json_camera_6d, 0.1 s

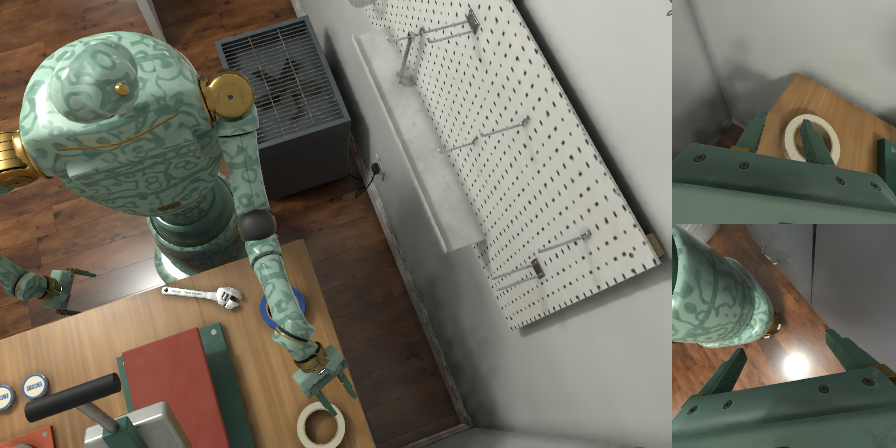R -777 219 1695, 47 24 85, -13 97 -21, 110. L 13 399 1220, 49 81 33, -77 58 -26, 48. Camera 2252, 0 -33 -95
{"right": {"position": [-0.777, 0.219, 1.695], "rotation": [0.876, 0.010, -0.483, -0.126, 0.970, -0.207], "gripper": 0.110}, "left": {"position": [0.013, 0.399, 1.220], "rotation": [0.395, 0.128, -0.910, -0.774, 0.579, -0.255], "gripper": 0.048}}

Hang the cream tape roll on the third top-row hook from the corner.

{"right": {"position": [-0.777, 0.219, 1.695], "rotation": [0.876, 0.010, -0.483, -0.126, 0.970, -0.207], "gripper": 0.110}, "left": {"position": [-0.007, 0.408, 1.227], "rotation": [0.317, 0.225, -0.921, -0.851, 0.497, -0.171], "gripper": 0.048}}
